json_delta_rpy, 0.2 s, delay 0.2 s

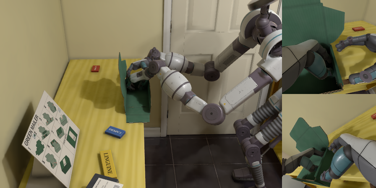R 845 -174 871, -1 95 -30, 100 2 3, 95, tips 21 0 153, 30 116 155, 6 116 154. L 856 -111 829, 6 -42 -91, -99 -12 -1, 20, tips 21 -38 153, 30 -78 154, 6 -78 154. Base. Camera 835 1729 1902, 0 -85 -52, -100 1 -1

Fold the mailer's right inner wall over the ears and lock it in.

{"right": {"position": {"x": -7.2, "y": -1.4, "z": 12.7}, "rotation": {"roll": 0.0, "pitch": 1.0, "yaw": 0.3}, "grip": 0.53, "thumb": {"thumb_x": 0.0, "thumb_y": 6.6, "thumb_z": 0.1}, "index": {"index_x": 0.0, "index_y": -7.0, "index_z": 0.0}, "middle": {"middle_x": 0.0, "middle_y": -6.8, "middle_z": 0.0}}, "left": {"grip": 0.19}}
